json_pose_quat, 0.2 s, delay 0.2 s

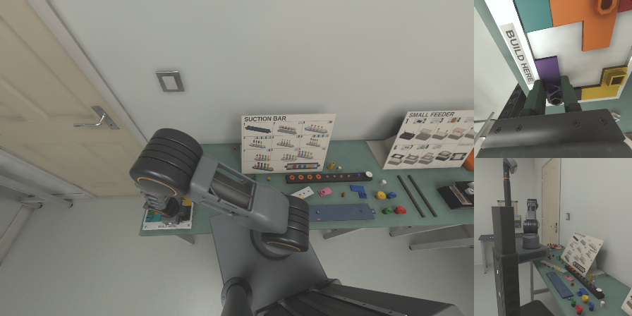R 261 334 32, 0 0 -100, 96 -26 0, 29. Base. Camera 7 146 785, 52 -16 -84, -30 -95 0
{"arm": {"position": [0.261, 0.334, 0.032], "rotation": [0.002, -0.795, -0.607, 0.000], "gripper": 0.029}, "base": [0.000, 0.000, 0.000]}

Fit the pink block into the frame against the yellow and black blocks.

{"arm": {"position": [0.261, 0.333, 0.039], "rotation": [0.003, -0.795, -0.607, 0.000], "gripper": 0.037}}
